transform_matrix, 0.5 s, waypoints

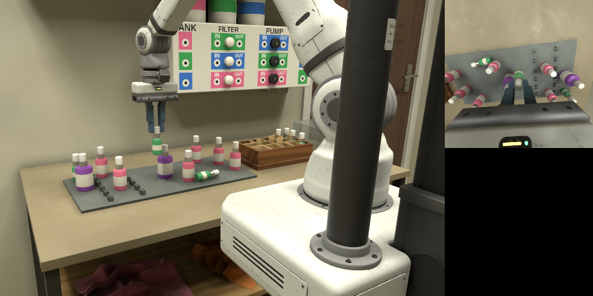R 561 165 168, 0 0 -100, 1 100 0, 17. Base. Camera -368 515 382, 83 -50 -26, -51 -86 2
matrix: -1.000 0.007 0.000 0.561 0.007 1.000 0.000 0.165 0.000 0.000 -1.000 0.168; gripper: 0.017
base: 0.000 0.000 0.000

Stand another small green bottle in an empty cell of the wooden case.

matrix: -1.000 0.008 0.001 0.603 0.008 1.000 -0.005 -0.025 -0.001 -0.005 -1.000 0.182; gripper: 0.000
